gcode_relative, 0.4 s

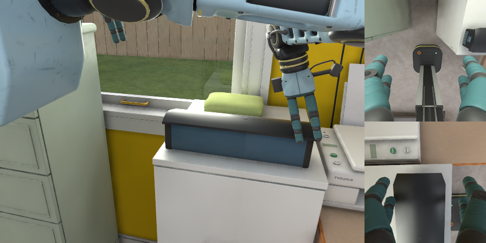R 439 -492 103, 0 -31 -95, -100 2 0, 112, tips 18 -63 132, 19 66 131, -19 66 131, -19 -61 133. L 444 34 285, 0 0 -100, 0 -100 0, 112, tips 19 66 131, 19 -66 131, -19 -66 131, -19 66 131. Camera -239 -381 383, 88 24 -40, 26 -96 0

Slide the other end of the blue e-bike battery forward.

T1 G91 G1 X5.8 Y24.3 Z74.5
T1 M100 (thumb) 0.2 -1.7 -0.6
T1 M100 (ring) 0.0 -8.6 -2.4
T2 G91 G1 X0.0 Y0.5 Z0.0
